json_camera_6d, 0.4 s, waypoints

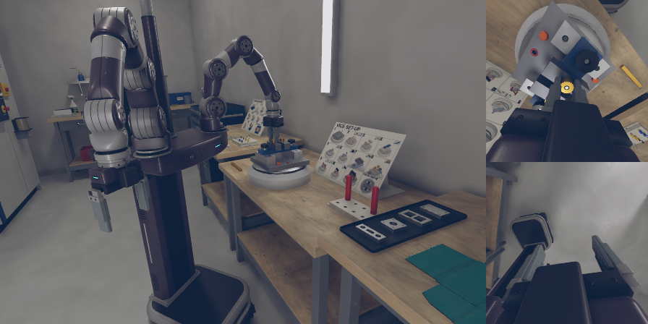R -265 119 614, 6 95 30, -48 30 -83, 94. L 160 -114 1404, 6 95 30, -78 -14 61, 24. Base. Camera 537, -6 -95 -30
{"right": {"position": [-0.265, 0.119, 0.614], "rotation": [0.874, 0.095, -0.476, -0.481, 0.295, -0.826], "gripper": 0.094}, "left": {"position": [0.160, -0.114, 1.404], "rotation": [-0.622, 0.275, -0.733, -0.780, -0.141, 0.610], "gripper": 0.024}, "base": [0.000, 0.000, 0.000]}

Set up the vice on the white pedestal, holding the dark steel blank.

{"right": {"position": [-0.265, 0.119, 0.614], "rotation": [0.874, 0.095, -0.476, -0.481, 0.295, -0.826], "gripper": 0.094}, "left": {"position": [0.160, -0.115, 1.403], "rotation": [-0.657, 0.268, -0.704, -0.751, -0.154, 0.642], "gripper": 0.034}, "base": [0.000, 0.000, 0.000]}
